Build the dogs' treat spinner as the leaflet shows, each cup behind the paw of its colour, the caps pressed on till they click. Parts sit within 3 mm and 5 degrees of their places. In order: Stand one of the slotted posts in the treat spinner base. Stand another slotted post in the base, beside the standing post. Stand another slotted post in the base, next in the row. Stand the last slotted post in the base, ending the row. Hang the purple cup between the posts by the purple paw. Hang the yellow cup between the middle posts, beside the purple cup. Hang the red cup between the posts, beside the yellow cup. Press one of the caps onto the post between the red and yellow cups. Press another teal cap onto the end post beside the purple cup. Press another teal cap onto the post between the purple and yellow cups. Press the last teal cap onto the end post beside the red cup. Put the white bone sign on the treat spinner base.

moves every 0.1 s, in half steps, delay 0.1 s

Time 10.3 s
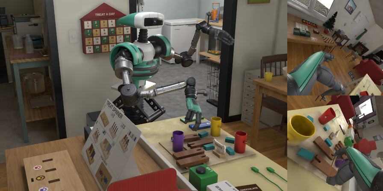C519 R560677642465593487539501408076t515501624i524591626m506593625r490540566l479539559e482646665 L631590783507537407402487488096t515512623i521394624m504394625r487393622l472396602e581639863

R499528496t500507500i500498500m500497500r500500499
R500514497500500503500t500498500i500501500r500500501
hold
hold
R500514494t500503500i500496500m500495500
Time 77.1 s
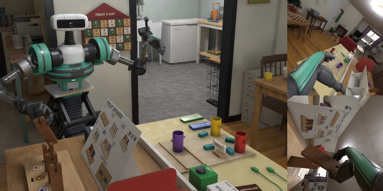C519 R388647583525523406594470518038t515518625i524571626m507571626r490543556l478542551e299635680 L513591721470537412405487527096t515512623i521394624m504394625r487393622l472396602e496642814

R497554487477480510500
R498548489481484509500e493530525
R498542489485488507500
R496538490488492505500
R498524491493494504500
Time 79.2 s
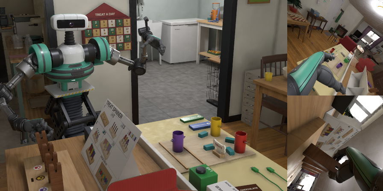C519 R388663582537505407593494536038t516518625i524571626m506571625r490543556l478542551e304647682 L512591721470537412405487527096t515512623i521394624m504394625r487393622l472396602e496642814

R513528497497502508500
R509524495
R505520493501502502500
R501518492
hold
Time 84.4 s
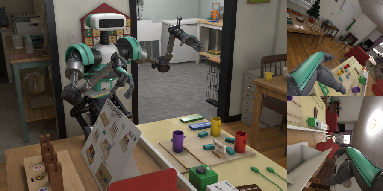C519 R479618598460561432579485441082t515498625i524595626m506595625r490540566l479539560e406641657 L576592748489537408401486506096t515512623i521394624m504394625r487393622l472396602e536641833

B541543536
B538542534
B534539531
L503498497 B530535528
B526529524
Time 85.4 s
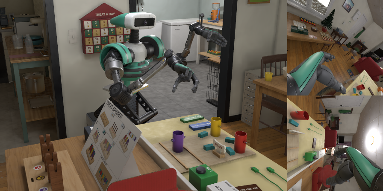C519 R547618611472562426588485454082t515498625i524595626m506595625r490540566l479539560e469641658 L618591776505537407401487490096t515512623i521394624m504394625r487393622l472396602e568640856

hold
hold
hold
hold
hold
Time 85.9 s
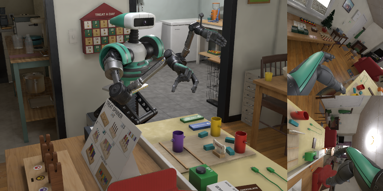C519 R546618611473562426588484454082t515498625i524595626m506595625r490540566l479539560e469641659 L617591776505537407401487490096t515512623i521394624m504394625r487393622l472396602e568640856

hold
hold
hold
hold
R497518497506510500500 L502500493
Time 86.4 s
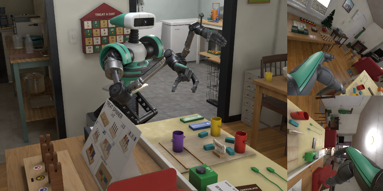C519 R546617611473562426588484454082t515498625i524595626m506595625r490540566l479539560e469641659 L617591776505537407401487490096t515512623i521394624m504394625r487393622l472396602e568640856

R496534498511518498500 L502500493
R494562500516526497500
R492586499517530498500
R492604499518532500500
R493608498518530500500
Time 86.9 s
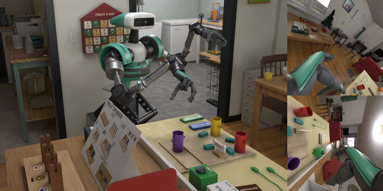C519 R543631612461570440577489437082t515498625i524595626m506595625r490540566l479539560e472644661 L617591776505537407401487490096t515512623i521394624m504394625r487393622l472396602e568640856

R496610498517528498500
R496604498514526498500
R499594496514522498500
R500582494511518498500
R500568494510514499500
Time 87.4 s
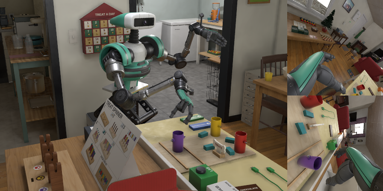C519 R541656613450577461560498420082t515498625i524595626m506595625r490540566l479539560e474651666 L617591776505537407401487490096t515512623i521394624m504394625r487393622l472396602e568640856

R502554496507510499500
R503532495503506500500
hold
hold
hold
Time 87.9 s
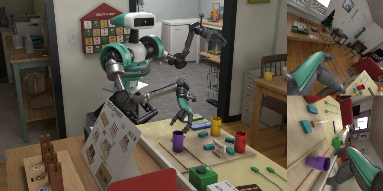C519 R541665614448579467555501416082t515498625i524595626m506595625r490540566l479539560e475654669 L617591776505537407401487490096t515512623i521394624m504394625r487393622l472396602e568640856

R503516495t500503500i500497500m500495501
R505530496
R506536498503500500500m500495500
R507534496t500503500i500497500m500495500
R506532495i500497500m500495500
R503530495t500503500i500497500m500495500
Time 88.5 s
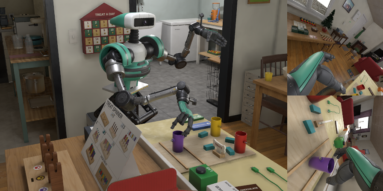C519 R542670614448579468555502416074t515502625i524592626m506589625r490540566l479539560e475655670 L617591776505537407401487490096t515512623i521394624m504394625r487393622l472396602e568640856

R502524496t500503500i500497500m500495500
R502520496500498500500i500497500m500495500
R502516496t500503500i500497500m500495500
R502512496t500503500i500497500m500495500
Ri500497500m500495500
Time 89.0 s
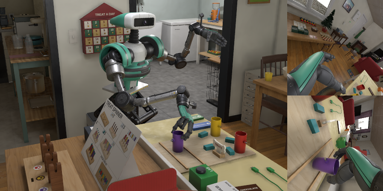C519 R542675614449579467555502417064t515506625i524587626m506582626r490540566l479539560e474657671 L617591776505537407401487490096t515512623i521394624m504394625r487393622l472396602e568640856

Rt500503500i500496500m500494500
Rt500503500m500494500
Rt500503500i500496500m500494500
Rt500503500i500496500m500497500
Rt500498500i500496500m500500499
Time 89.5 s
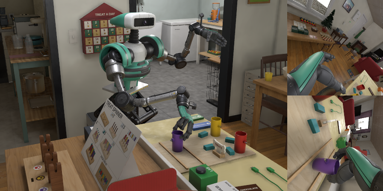C519 R542676614449579467555502417054t515509625i524582626m506574626r490540566l479539560e474657671 L617591776505537407401487490096t515512623i521394624m504394625r487393622l472396602e568640856

Ri500495499
Ri500495500
R502500496i500495500
R502494496i500495500
R503486495i500495500e500492494
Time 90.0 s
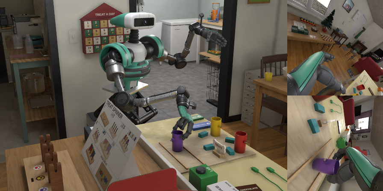C519 R542676614449579467555502417052t515507625i524575626m506574625r490540566l479539560e474657671 L617591776505537407401487490096t515512623i521394624m504394625r487393622l472396602e568640856

R502480496i500495500
R502474496i500495500
R502470496500498500500i500494500
R496458493500488500500i500494500
R487446488500476500500i500494500
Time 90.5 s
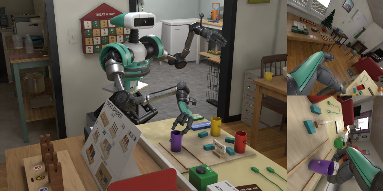C519 R542669614449579467556501417049t515507625i524567626m506574625r490540566l479539560e475654669 L617591776505537407401487490096t515512623i521394624m504394625r487393622l472396602e568640856

R473428478500468500500i500494500
R462414472500464500500i500494500
R454408465503464500500i500494500
R453408464503464500500i500494500
R452408462500466500500i500494500
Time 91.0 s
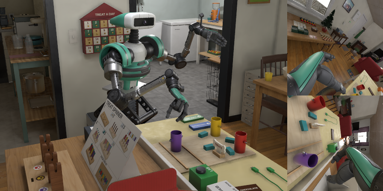C519 R535649609460579455576501435044t515507625i524558626m506574625r490540566l479539560e464650663 L617591776505537407401487490096t515512623i521394624m504394625r487393622l472396602e568640856

R450408461500466500500i500494499
R448410461502466499500t500508500i499497499m500497500r500500499l500500499
R446410459502466499500t500503500i500497500m500498501r500501500l501500500
R446412459500466500500t500506499m500496500r500501500
R449412459500466500500t500508500m500495500r500500501
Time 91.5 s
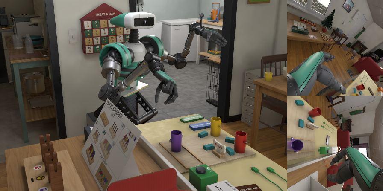C519 R522625599476580445592501461036t515511625i523552625m506572625r490540566l479539559e454641657 L617591776505537407401487490096t515512623i521394624m504394625r487393622l472396602e568640856

R450418461500468500500t500508500m500495500
R456424464500468500500t500508500m500495500
R463436469503472500500t500508500m500495500
R469448474502476499500t500507500m500495500
R484472482500486500500t500507500m500495500
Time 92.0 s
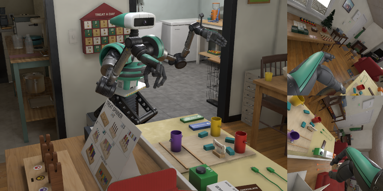C519 R511604591492580441599501488021t515521625i524550626m506565625r490540567l479539560e451629653 L617591776505537407401487490096t515512623i521394624m504394625r487393622l472396602e568640856

Rt500507500m500495500
R503502495t500507500m500495500
Rt500507500m500495500
Rt500506500m500495500
Rt500506500m500495500
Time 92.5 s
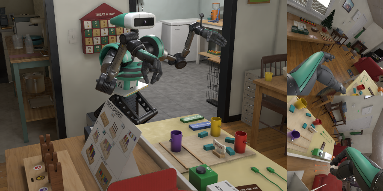C519 R509600590496580440600501494007t515532625i524550626m506558625r490540567l479539560e451626652 L617591776505537407401487490096t515512623i521394624m504394625r487393622l472396602e568640856

R502502493t500506500m500495500
R502502490t500506500m500496500
Rt500506500
Rt500507498i499497499m500497499r500500499
Rt501510496i498496498m500495497r500500497l500500498
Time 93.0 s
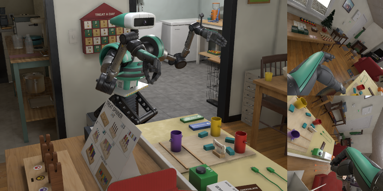C519 R508600589496580440600501494000t515540625i524550626m506551626r490540567l479539560e451626652 L617591776505537407401487490096t515512623i521394624m504394625r487393622l472396602e568640856

Rt500507497i499496498m500496498l500500497
Rt500503499i500499499m500498499r500500497
R502504496t500503499i500498499r500500498
R514516504t500495501i501506502m500506502
R527530516t500476502i502525503m501526503r500500501l500500501
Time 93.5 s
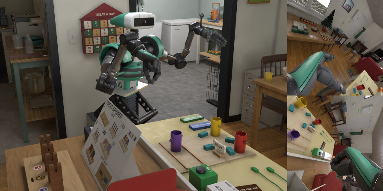C519 R509600589496580440600501494000t515541624i524550625m506550625r490540563l479539557e451626652 L617591776505537407401487490096t515512623i521394624m504394625r487393622l472396602e568640856

R538540523500504500500t500461501i501539501m502540501r500500502l500500502
R538540523500508500500t500463499i499535498m500533499
R538542523500514500500i498523497m499522497r500500502l500500502
R538544523500518500500
R537546521500520500500m499505499
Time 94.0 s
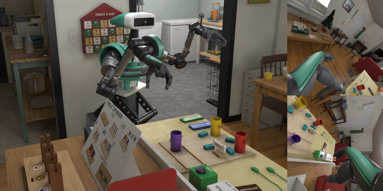C519 R516608595493580440599501488073t515502625i524591626m507590626r490540565l479539559e452632654 L617591776505537407401487490096t515512623i521394624m504394625r487393622l472396602e568640856

R537546521501520502500
R534546521501520502500
R534548521500520500500
R533550519500520500500
R531550518500520500500
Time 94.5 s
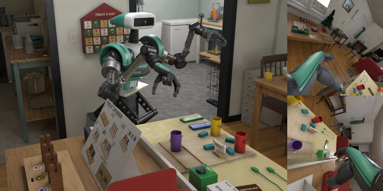C519 R524620602481580442596501471081t515499624i524594625m506595625r490540566l478539559e454638656 L617591776505537407401487490096t515512623i521394624m504394625r487393622l472396602e568640856

R531552518500520500500
R531552518500520500500
R529554515501520502500
R527556513501520502500
R525556513500520500500
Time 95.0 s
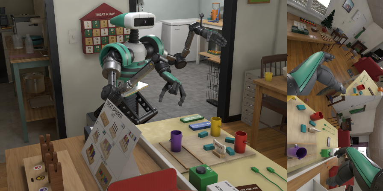C519 R531632608471579447589501454081t515499624i524594625m506595625r490540566l478539559e458643658 L617591776505537407401487490096t515512623i521394624m504394625r487393622l472396602e568640856

R523558512500520500500
R522558510500518500500
R521558509501518502500
R518560508500520500500
R517562507500520500500
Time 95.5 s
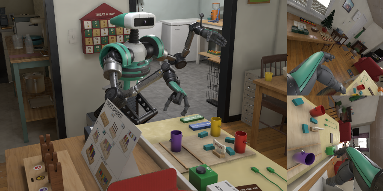C519 R536645612462580452579501439081t515499624i524594625m506595625r490540566l479539559e463648662 L617591776505537407401487490096t515512623i521394624m504394625r487393622l472396602e568640856

R515562505500518500500
R513562502501518502500
R510564499501520502500
R509562498500518500500
R506544498498512501500
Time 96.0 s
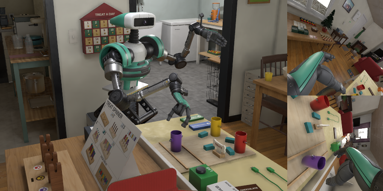C519 R539660614454580460567502426081t515499624i524594625m506595625r490540566l479539559e467653666 L617591776505537407401487490096t515512623i521394624m504394625r487393622l472396602e568640856

R503522497
hold
hold
hold
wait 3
R503518497t500505500i500496500m500495500
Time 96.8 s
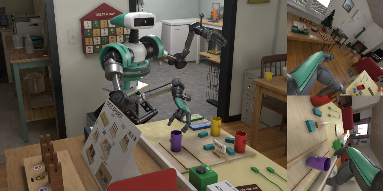C519 R539665615452579462563501423081t515499624i524594625m506595625r490540566l479539559e469654667 L617591776505537407401487490096t515512623i521394624m504394625r487393622l472396602e568640856

R505530496t500506500i500495500
R506538498t500506500i500495500m500495500
R506536495500498500500t500506500i500495500m500495500
R505532496t500506500i500495500m500495500
R502528496t500505500i500495500m500495500
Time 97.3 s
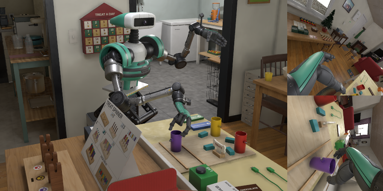C519 R540672615452579462564501423067t515506624i524588625m506588625r490540566l479539559e468656668 L617591776505537407401487490096t515512623i521394624m504394625r487393622l472396602e568640856

R503526497t500505500i500495500m500495500
R502522496t500505500i500495500m500495500
R503516495i500495500m500495500
R502512496t500504500i500495500m500495500
Rt500504500i500495500m500495500
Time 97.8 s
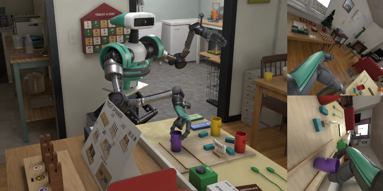C519 R540676615452579462564501423052t515513624i524580625m506580625r490540566l479539559e467657669 L617591776505537407401487490096t515512623i521394624m504394625r487393622l472396602e568640856

Rt500504500i500495500m500495500
Rt500503500i500499500m500499500
Rt501511499i499496499m500496499r500500498l500501499
Rt501519497i499493499m500493498r500500497l501500497
Rt502521497i499491499m500491498l501501497
Rt501521496i499489498m500489497r500500497
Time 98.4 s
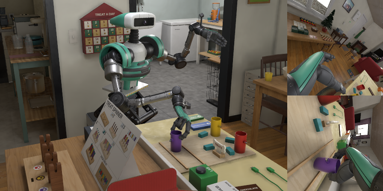C519 R540677615452579462564501423047t515516624i524577625m506578625r490540564l479539558e467657669 L617591776505537407401487490096t515512623i521394624m504394625r487393622l472396602e568640856

R503504495r500500497l501501498
R503500495l500500498
R502494496r500500497l500500498
R503484497
R502478496t502521496i499490499r500501497l500501498
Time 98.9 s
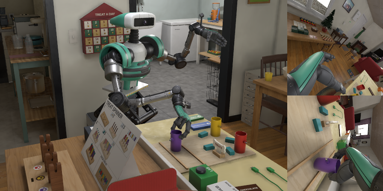C519 R540675615452579462564501423046t515516624i524576625m506578625r490540560l479540554e467657669 L617591776505537407401487490096t515512623i521394624m504394625r487393622l472396602e568640856

R502474496
R502474496
R503484497r499501498l500501498
hold
R502504496501500502500
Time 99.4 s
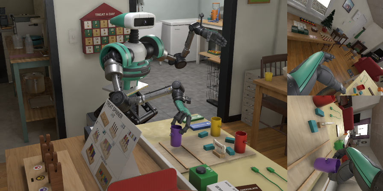C519 R540669615453579462564501423046t515516624i524577625m506578625r490541557l478541552e468656668 L617591776505537407401487490096t515512623i521394624m504394625r487393622l472396602e568640856

Rr500502499
R502500496500498500500
R496478493502488499500
R487452488502478499500
R473426478503472500500
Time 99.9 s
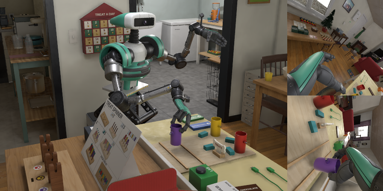C519 R539666614455580460568502427046t515516624i524577625m506578625r490543556l478542551e467655668 L617591776505537407401487490096t515512623i521394624m504394625r487393622l472396602e568640856

R462414472503470500500
R457408466503468500500
R454410463502468499500
R453410461502470499500
R453410461503472500500
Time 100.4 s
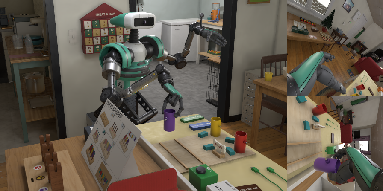C519 R529643607468580450585502448046t515516624i524577625m506578625r490543556l478542551e456648661 L617591776505537407401487490096t515512623i521394624m504394625r487393622l472396602e568640856

R452410460501472502500
R452412460503470500500
R449412459502470499500
R449412459502472499500
R453416461502472499500
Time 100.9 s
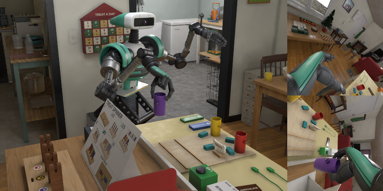C519 R517619598481581444596502471046t515516624i524577625m506578625r490543556l478542551e450638656 L617591776505537407401487490096t515512623i521394624m504394625r487393622l472396602e568640856

R459424464503472500500
R464436468501474502500
R471446472500480500500
R483470483500488500500
R495490491
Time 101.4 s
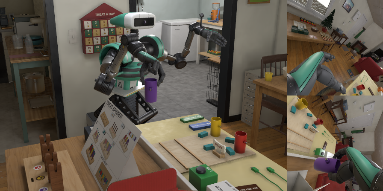C519 R508602591494582443600502492046t515516624i524577625m506578625r490543556l478542551e450626652 L617591776505537407401487490096t515512623i521394624m504394625r487393622l472396602e568640856

hold
hold
hold
hold
R502500493
hold
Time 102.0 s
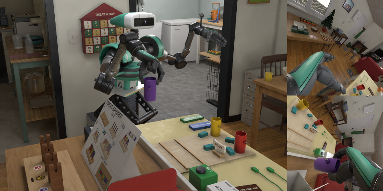C519 R507601591494581442600502493046t515516624i524577625m506578625r490543556l478542551e450625652 L617591776505537407401487490096t515512623i521394624m504394625r487393622l472396602e568640856

hold
R503504495
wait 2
B498497501
B495492501
B490486502
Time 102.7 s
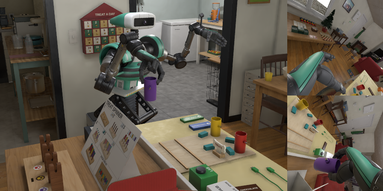C519 R508601591494581442600503493046t515516624i524577625m506578625r490543556l478542551e450625652 L617591776505537407401487490096t515512623i521394624m504394625r487393622l472396602e568640856

R495504491502498499500 B486481503
B482475505
B479470506
B476466507
B473463507
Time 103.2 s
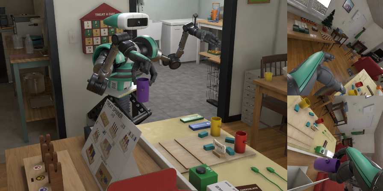C519 R498601586495582442600502495046t515516624i524577625m506578625r490543556l478542551e439625646 L605591773506537407402487488096t515512623i521394624m504394625r487393622l472396602e555640852

B471459507
B470456508
B469455508
B467454509
R503502495 B467454508
